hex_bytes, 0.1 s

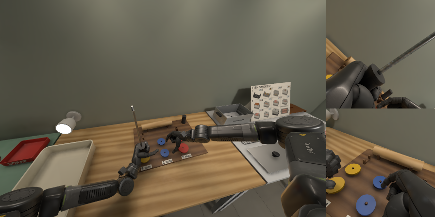R 43 571 395, -45 86 -22, -43 0 90, 49, tips 15 3 124, 15 90 125, 7 44 74, -10 41 66, -22 39 59. L -57 513 369, 86 -10 50, 51 12 -86, 12, tips 7 -4 123, 20 -28 77, 5 -33 71, -9 -31 67, -19 -30 65. Base. Head -15 36. Camera 647, 0 59 80, 100 0 0

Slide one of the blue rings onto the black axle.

8028058808008008007D7800800800800800800800800800800800800800800800800800800800800800DD8800800800800800800800800800800800800800800800800800800800800
